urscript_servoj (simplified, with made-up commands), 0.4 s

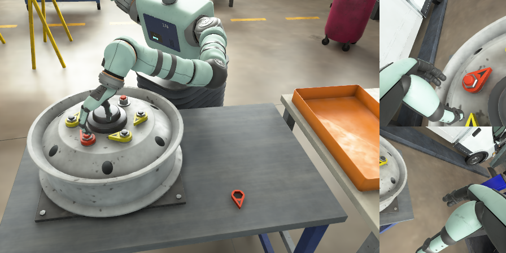R joints 148 66 -78 100 -117 119 -152, 455 -106 469, 0 0 -100, 100 0 0, 81, tips 13 -10 103, 18 89 104, 3 90 105. L joints 85 61 -39 76 94 -98 57, 685 294 246, 0 0 -100, -100 2 0, 55, tips 13 -5 105, 18 -73 105, 3 -73 105. Torso joints 154. Base. Camera 1041 890 783, -61 -48 -63, -64 76 4
right: servoj([2.5759, 1.1453, -1.3586, 1.7520, -2.0487, 2.0749, -2.6591])
right: rq_move(0)
right: set_thumb([0.013, -0.010, 0.103])
right: set_index([0.018, 0.089, 0.104])
right: set_middle([0.003, 0.090, 0.105])
left: servoj([1.4872, 1.0663, -0.6859, 1.3336, 1.6344, -1.7057, 1.0022])
left: rq_move(80)
left: set_thumb([0.013, -0.005, 0.105])
left: set_index([0.018, -0.073, 0.105])
left: set_middle([0.003, -0.073, 0.105])
set_torso([0.154])
set_base([0.000, 0.000, 0.0000])

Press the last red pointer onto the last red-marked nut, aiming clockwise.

right: servoj([2.5748, 1.1449, -1.3592, 1.7512, -2.0490, 2.0740, -2.6596])
left: servoj([1.2832, 1.3189, -0.5194, 1.4472, 1.8725, -1.6498, 0.6761])
left: rq_move(79)
set_base([0.000, 0.000, -0.0006])
